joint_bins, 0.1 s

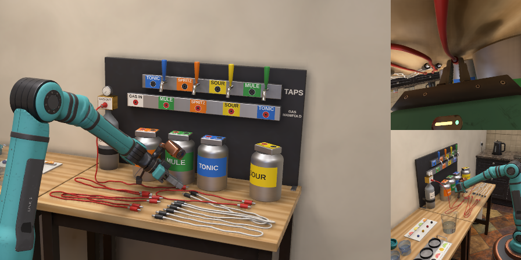R joints 26 12 113 -69 43 102, 673 -457 801, 15 -78 -61, 98 19 0, 14. Camera -1212 -557 1493, 97 2 -24, 3 -100 3

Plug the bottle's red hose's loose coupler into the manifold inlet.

126 123 128 133 129 118 1
